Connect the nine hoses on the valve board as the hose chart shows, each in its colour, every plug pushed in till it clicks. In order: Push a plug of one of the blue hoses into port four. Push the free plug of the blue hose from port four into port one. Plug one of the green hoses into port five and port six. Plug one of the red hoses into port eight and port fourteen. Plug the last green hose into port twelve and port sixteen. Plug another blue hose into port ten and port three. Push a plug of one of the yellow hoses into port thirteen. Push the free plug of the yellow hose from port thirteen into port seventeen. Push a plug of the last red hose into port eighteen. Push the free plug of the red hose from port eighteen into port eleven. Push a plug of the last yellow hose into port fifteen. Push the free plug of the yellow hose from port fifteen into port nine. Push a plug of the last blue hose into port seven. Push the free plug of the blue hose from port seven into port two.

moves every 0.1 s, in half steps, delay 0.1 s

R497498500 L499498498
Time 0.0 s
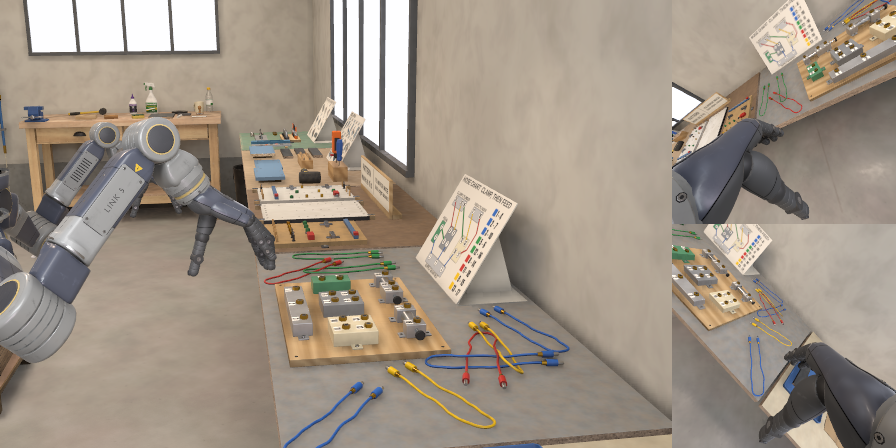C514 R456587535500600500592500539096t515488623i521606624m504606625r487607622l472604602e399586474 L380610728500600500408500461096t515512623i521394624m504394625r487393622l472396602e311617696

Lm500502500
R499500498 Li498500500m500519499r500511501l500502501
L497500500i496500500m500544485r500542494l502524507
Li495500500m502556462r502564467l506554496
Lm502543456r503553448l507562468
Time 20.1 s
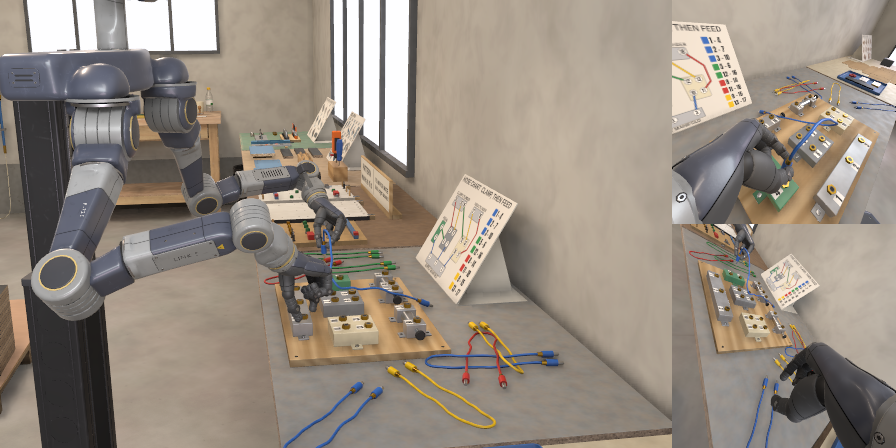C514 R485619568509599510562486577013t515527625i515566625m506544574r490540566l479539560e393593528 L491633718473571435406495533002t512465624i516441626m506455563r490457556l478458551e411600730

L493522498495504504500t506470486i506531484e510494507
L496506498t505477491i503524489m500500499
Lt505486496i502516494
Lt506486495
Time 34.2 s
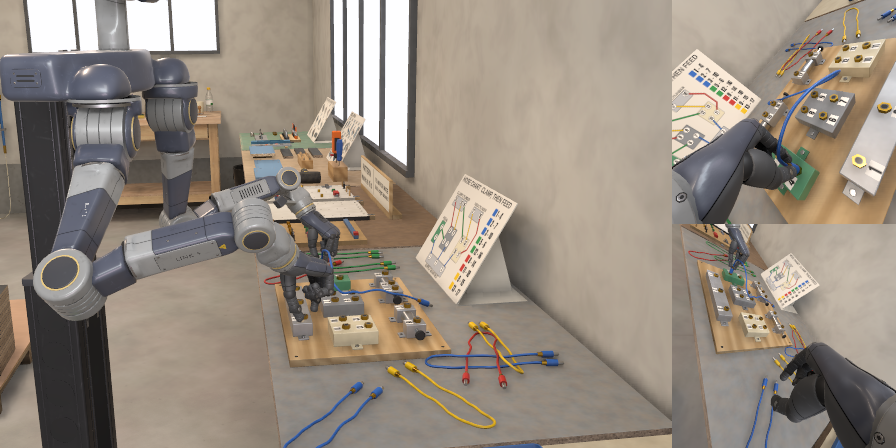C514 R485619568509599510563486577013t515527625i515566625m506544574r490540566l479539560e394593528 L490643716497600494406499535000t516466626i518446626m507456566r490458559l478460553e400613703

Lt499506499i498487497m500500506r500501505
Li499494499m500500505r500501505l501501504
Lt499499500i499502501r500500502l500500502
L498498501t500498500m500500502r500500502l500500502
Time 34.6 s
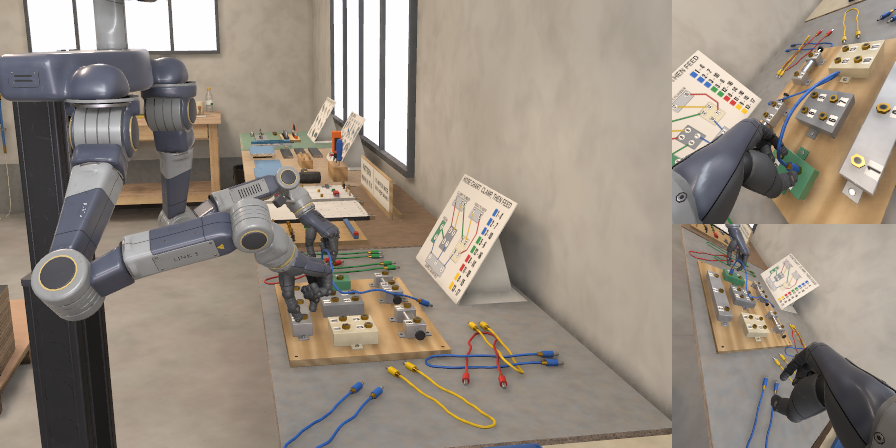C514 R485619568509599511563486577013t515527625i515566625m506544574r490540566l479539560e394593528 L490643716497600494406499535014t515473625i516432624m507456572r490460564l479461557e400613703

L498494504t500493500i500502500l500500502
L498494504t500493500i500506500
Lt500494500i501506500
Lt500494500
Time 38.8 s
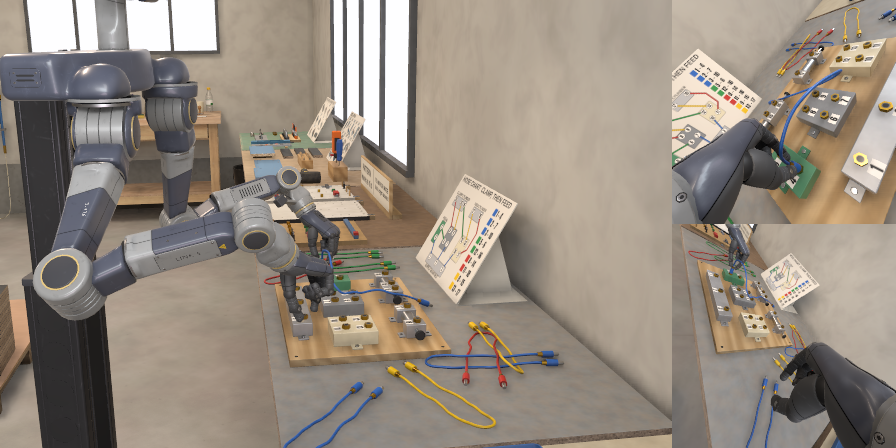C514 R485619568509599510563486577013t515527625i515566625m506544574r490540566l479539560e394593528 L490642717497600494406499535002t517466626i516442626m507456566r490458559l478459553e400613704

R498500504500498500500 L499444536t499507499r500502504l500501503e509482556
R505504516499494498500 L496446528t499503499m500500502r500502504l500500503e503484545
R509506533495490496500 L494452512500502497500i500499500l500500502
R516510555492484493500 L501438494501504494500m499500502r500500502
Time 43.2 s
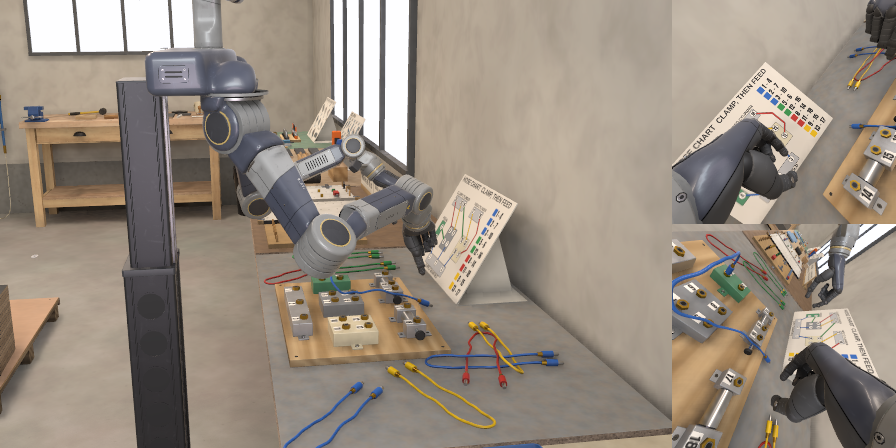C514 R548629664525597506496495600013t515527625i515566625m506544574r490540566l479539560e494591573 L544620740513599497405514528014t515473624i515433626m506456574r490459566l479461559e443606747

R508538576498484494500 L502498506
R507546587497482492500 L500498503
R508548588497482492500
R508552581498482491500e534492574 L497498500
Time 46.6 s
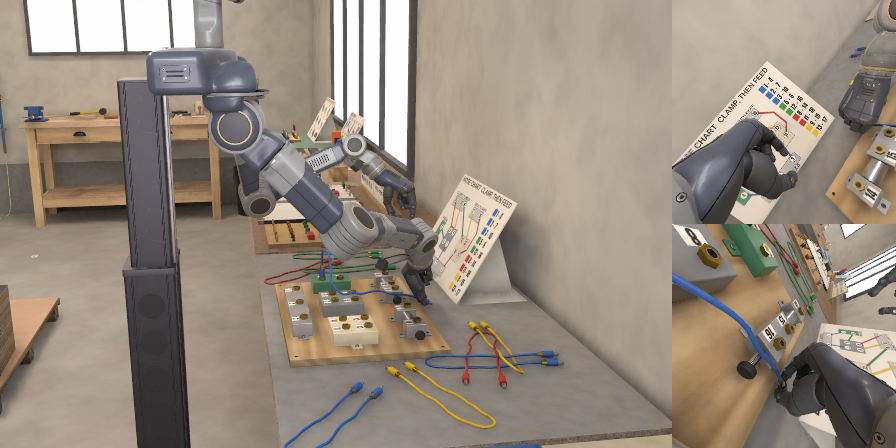C514 R553661696532594509473500596000t514538624i516560625m506544571r490540563l479539557e505592605 L545619741513599496405514528014t515473624i515433626m506456574r490459566l479461559e444605748

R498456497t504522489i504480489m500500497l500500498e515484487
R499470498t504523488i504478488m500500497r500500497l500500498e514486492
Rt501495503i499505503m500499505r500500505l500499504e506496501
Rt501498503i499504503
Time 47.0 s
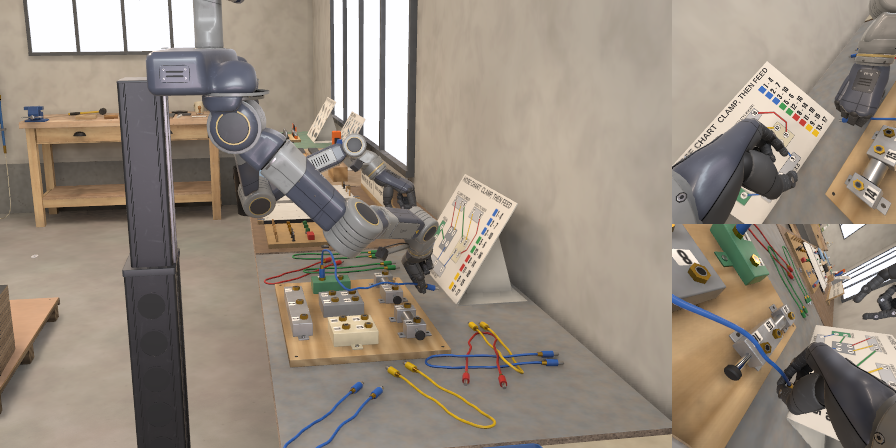C514 R553655696532594509473500596000t514544621i517553623m506544568r490540560l479540554e507590602 L544619741513599496405514528014t515473624i515433626m506456574r490459566l479461559e444605748

Ri499502502m500500506
Rt501502501i500497500l500500502
Rt500504500i500495500
Rt500504500
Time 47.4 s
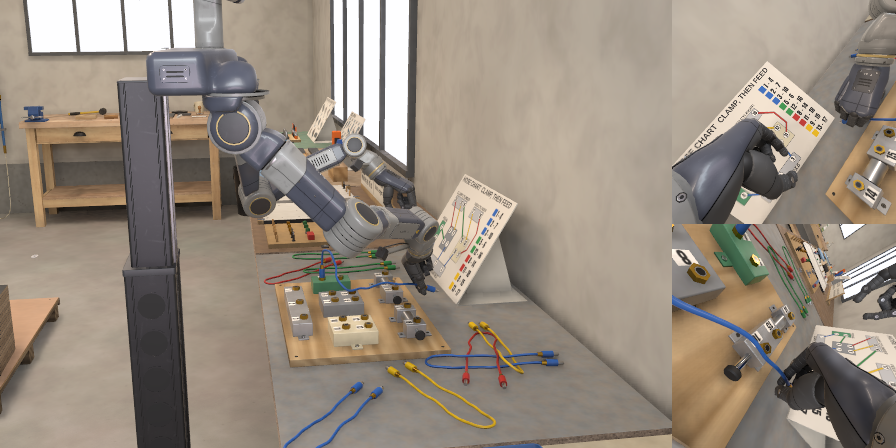C514 R553655696532594509473500596000t515542624i516556625m506544574r490540566l479539559e507590602 L545619741513599496405514528014t515473624i515433626m506456574r490459566l479461559e444605748

Rt501505500i501494499
Ri501493498
hold
Rt502514495i503484494m500500498r500501498l500500499
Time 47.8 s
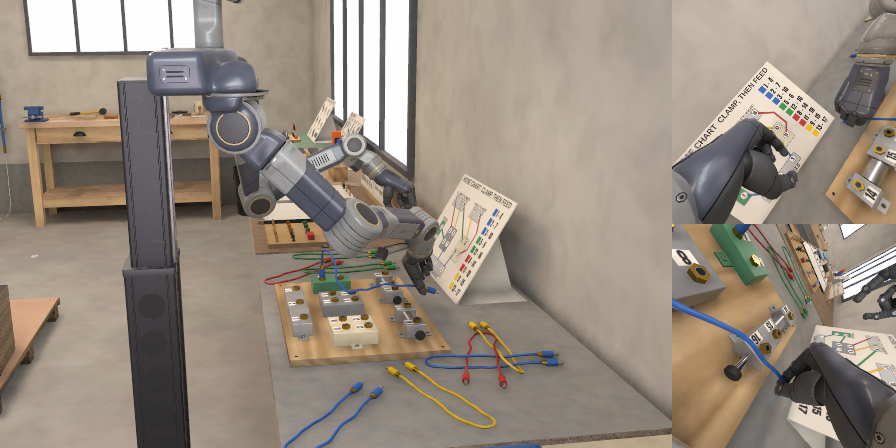C514 R553655696532594509473500596000t515543626i516554626m506544574r490540566l479539560e507590602 L545619741513599496405514528014t515473624i515433626m506456574r490459566l479461559e444605748

Rt502519493i504479492r500500498l501500498
R500504497t502514494i503483494m500500498r500500498
R504510495t501504497i501493497m500499500r500499500l501500500
R506516495t500496499i500502499m500500502r500500502l500500501
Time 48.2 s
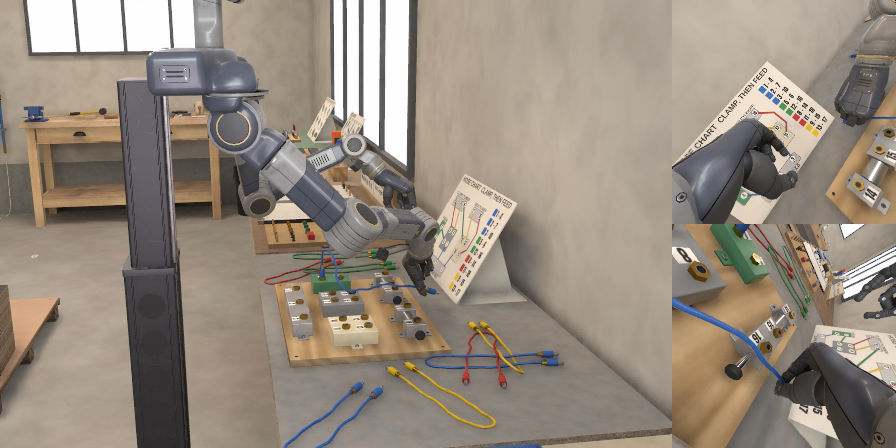C514 R553655696532594509473500596000t515543625i516553626m506544573r490540564l479539558e507590603 L545619741513599496405514528014t515473624i515433626m506456574r490459566l479461559e444605748

R506520495t500495499i499505500
R506520495t499496499i498507500l500500501
R506516495t500502499i499504500
R502508496t500495500i499509499
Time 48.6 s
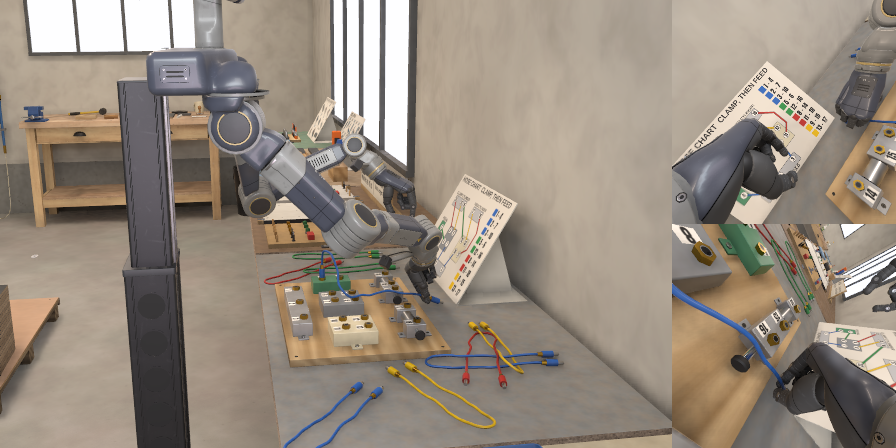C514 R555660695532594509473500596000t515537624i516554626m506544574r490540566l479539559e506591605 L545619741513599496405514528014t515473624i515433626m506456574r490459566l479461559e444605748

Rt500490500i499512500
R499498498i499511500
hold
hold
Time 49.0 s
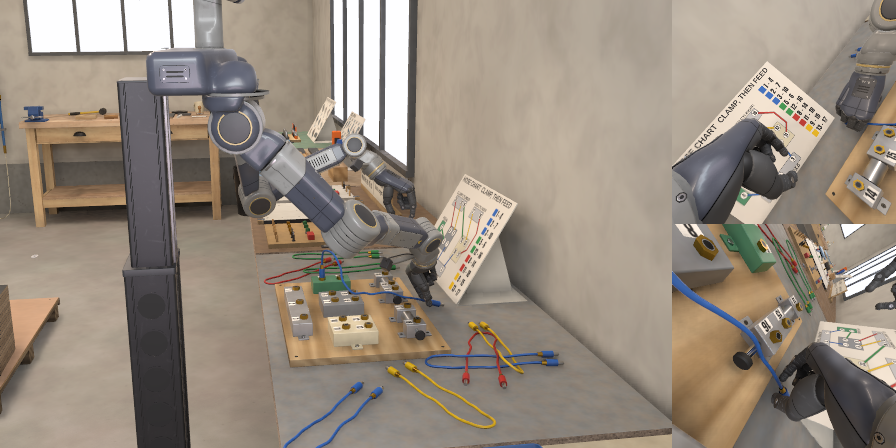C514 R555661695532594509473500596011t515529624i515565625m506544575r490540566l479539559e506592605 L544619741513599496405514528014t515473624i515433626m506456574r490459566l479461559e444605748

hold
hold
hold
R498492497
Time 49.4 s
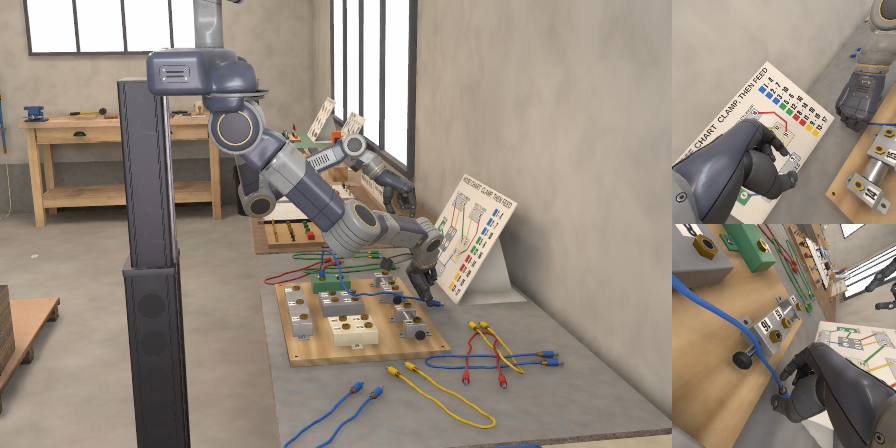C514 R556661695532594509473500596013t515527624i515566625m506544575r490540566l479539559e506592605 L545619741513599496405514528014t515473624i515433626m506456574r490459566l479461559e444605748

R498484497
R493472498
R489460498
R488458497
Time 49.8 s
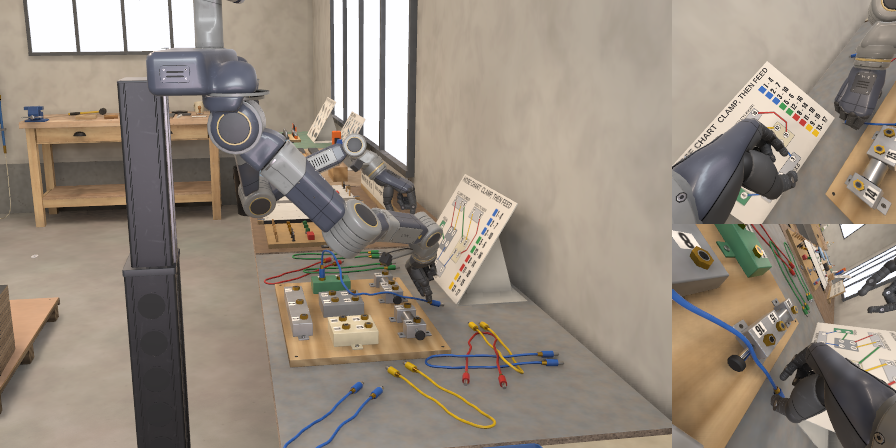C514 R555657695532594509473500596013t515527624i515566625m506544575r490540566l479539559e506591604 L545619741513599496405514528014t515473624i515433626m506456574r490459566l479461559e444605748

R488462497
R490476497e507490490
hold
hold
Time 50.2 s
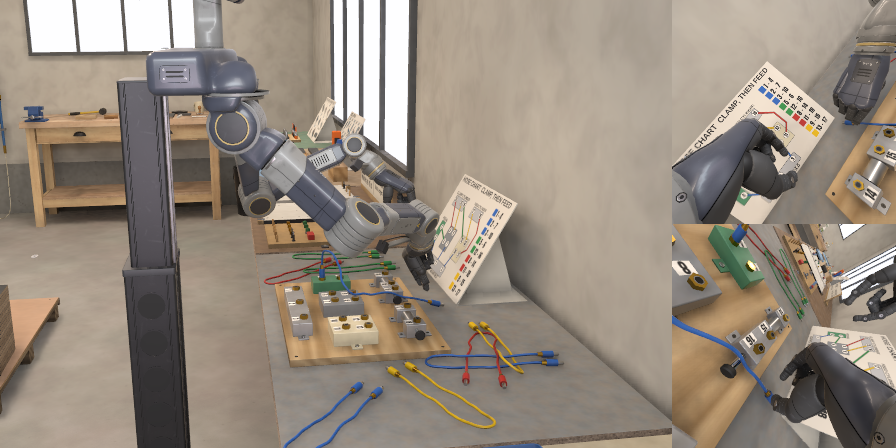C514 R553650695532594509473500596013t515527624i515566625m506544575r490540566l479539559e507589600 L544619741513599496405514528014t515473624i515433626m506456574r490459566l479461559e444605748

hold
R506510501501500494500
R515522504503500488500
R522530506504502485500
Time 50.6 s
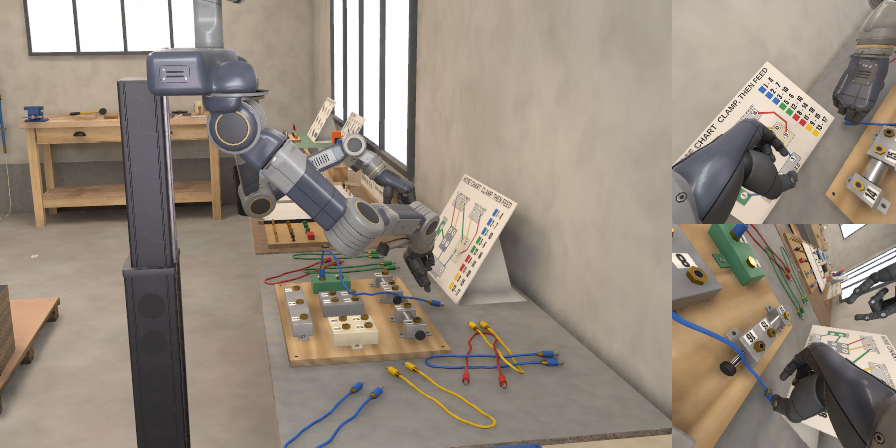C514 R554651695534594509473500596013t515527624i515566625m506544575r490540566l479539559e507589600 L545619741513599496405514528014t515473624i515433626m506456574r490459566l479461559e444605748

R525534507505502484500
R517534503505500489500
R507530500502500493500
R502524499
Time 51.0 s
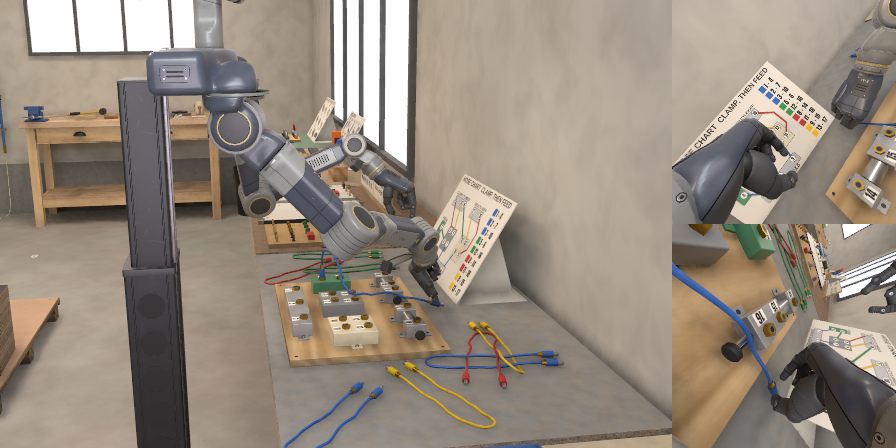C514 R560659696543589512474500596013t515527624i515566625m506544575r490540566l479539559e505592604 L545619741513599496405514528014t515473624i515433626m506456574r490459566l479461559e444605748

R499518498
R499508498
hold
hold
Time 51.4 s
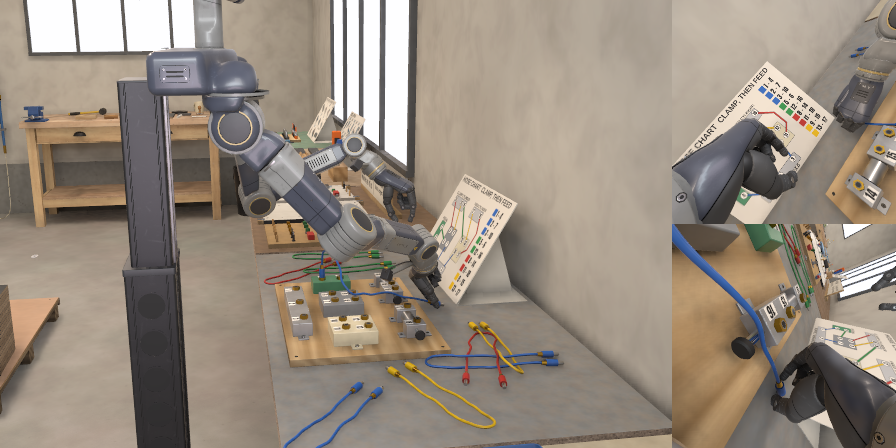C514 R560663697544589512474500596013t515527624i515566625m506544575r490540566l479539559e504593606 L545619741513599496405514528014t515473624i515433626m506456574r490459566l479461559e444605748

Rt500505500i500496500
Ri500495500
Rt500505500i500495500
Rt500504500i501495500
Rt500504500i501495500
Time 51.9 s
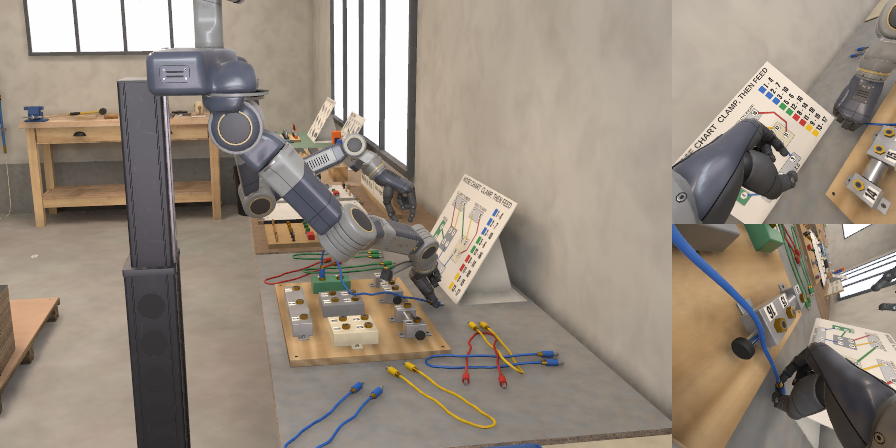C514 R560663697544589512474500596006t515532624i515562625m506544574r490540566l479539559e504594606 L545619741513599496405514528014t515473624i515433626m506456574r490459566l479461559e444605748

Rt500504500i501495500
Rt500502499i500497499
Rt501507497i501492497m500500498r500501498l500501498
R498500497t501512496i502488495m500500497r500500497l500500497
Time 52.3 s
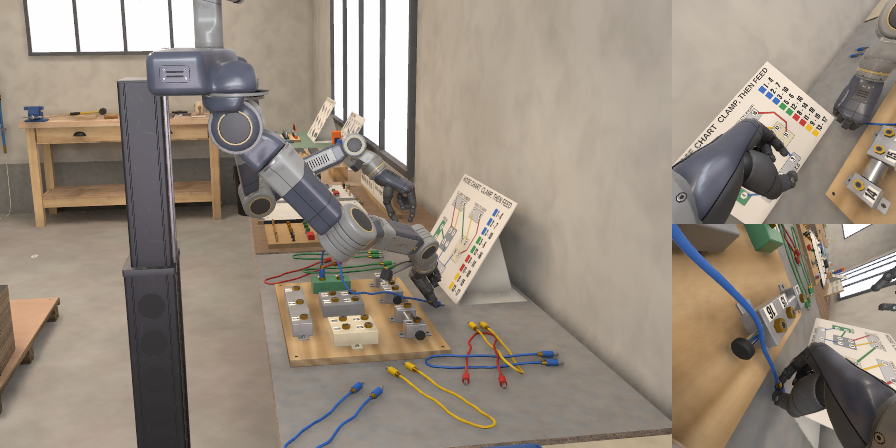C514 R560663697544589512474500596004t515533625i516560626m506544574r490540566l479539559e504593606 L544619741513599496405514528014t515473624i515433626m506456574r490459566l479461559e444605748

Rt501513496l501500497
Ri502489496m500500497r500500497l501500497
Ri501489496m500500497r500500497
Rm500500497l500500498
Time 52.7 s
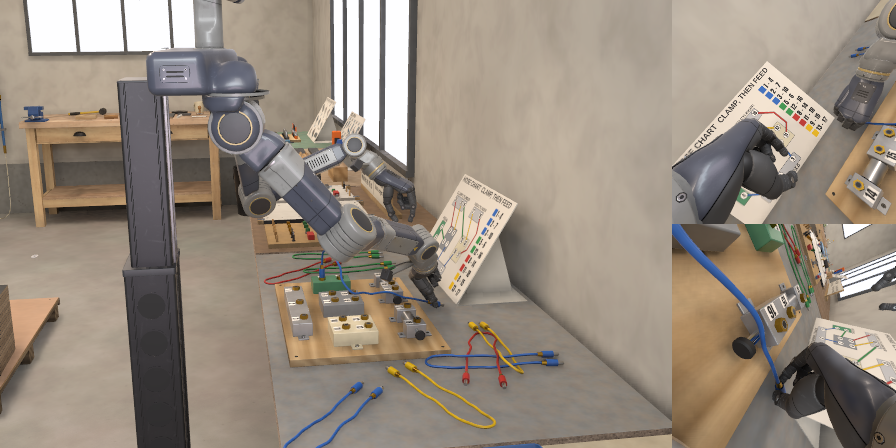C514 R560663696544589512474500596003t515534624i517559625m506544571r490540563l479539556e504594606 L545619741513599496405514528014t515473624i515433626m506456574r490459566l479461559e444605748

Rm500500497r500500497l500500498
hold
Rm500500497r500500497l500501498
hold
R496494498t502516495i503485495m500500497r499501498 L497496500
R494480495499504506500t503526489i505476489l500501499 L497486510
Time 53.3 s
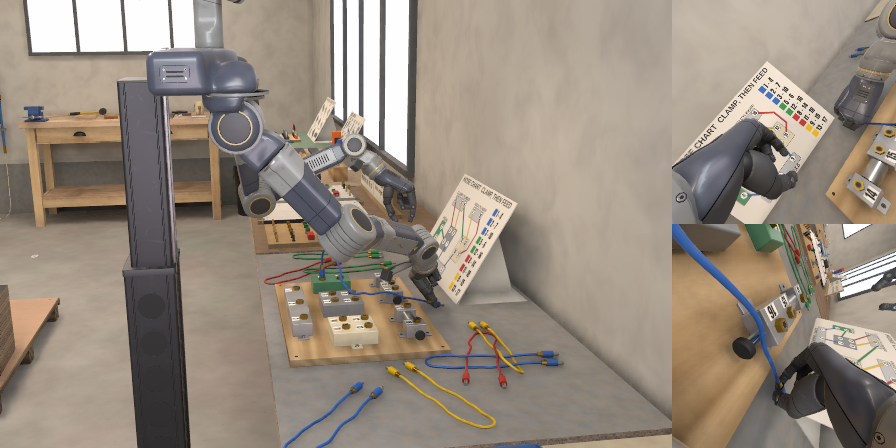C514 R560663696544589512474500596003t515534624i516559625m506544566r491540558l479540553e504594606 L545619741513599496405514528014t515473624i515433626m506456574r490459566l479461559e444605748

R487462489497508512500t504533484i506469484m500500498 L498472524
R473440480497512522500i506469483r500502499l500501499e518478467 L498454538
R458424469495518534500i506468483m500501498 L498444548
R442420458494522539500 L496450542
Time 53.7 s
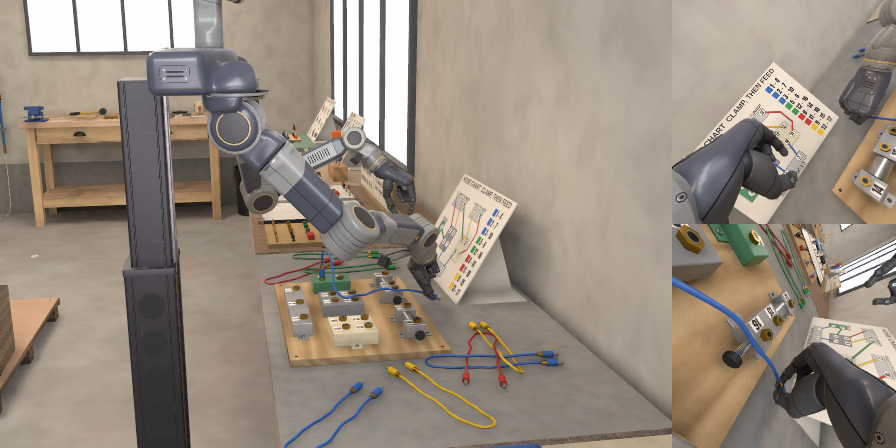C514 R556655694536593508479499598001t515536624i516559625m507544564r490541557l478541552e506591601 L545614746513599496405514528014t515473624i515433626m506456574r490459566l479461559e446602752

R430422455494524542500i506468483r500501499 L497464530
R420430455496524542500 L498480514
R412438458498524541500e481504454
R404448467500522540500e475510459
